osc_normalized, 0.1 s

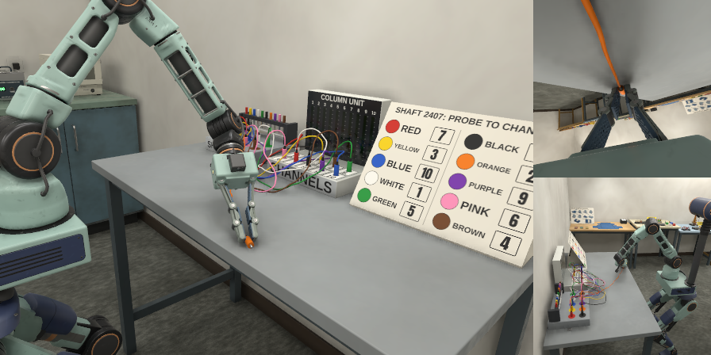R 363 -265 22, -32 -71 -63, 91 -41 0, 13. Base. Camera -111 -848 402, 63 70 -33, 75 -66 3

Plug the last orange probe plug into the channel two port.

[0.016, 0.011, 0.081, 0.000, 0.000, 0.000, 1.00, 0.000, 0.000, 0.000]
